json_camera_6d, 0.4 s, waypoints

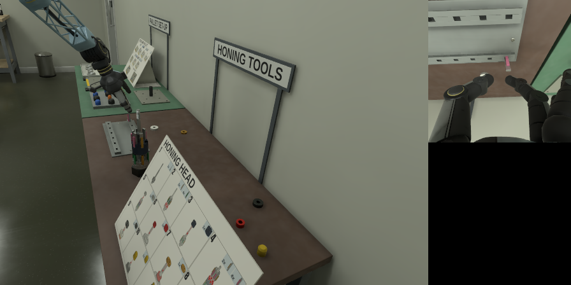R -406 -172 1222, 29 72 63, -38 -52 77, 24, tips 0 -25 176, 30 125 157, 0 22 178, -30 124 157. Camera 580, 9 -87 -48
{"arm": {"position": [-0.406, -0.172, 1.222], "rotation": [-0.880, 0.459, -0.122, -0.378, -0.520, 0.766], "gripper": 0.024, "thumb": [0.000, -0.025, 0.176], "index": [0.030, 0.125, 0.157], "middle": [0.000, 0.022, 0.178], "ring": [-0.030, 0.124, 0.157]}}

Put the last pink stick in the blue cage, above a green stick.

{"arm": {"position": [-0.416, -0.170, 1.249], "rotation": [-0.832, 0.530, -0.165, -0.469, -0.512, 0.720], "gripper": 0.023, "thumb": [0.000, -0.025, 0.176], "index": [0.030, 0.125, 0.157], "middle": [0.000, 0.022, 0.178], "ring": [-0.030, 0.124, 0.158]}}
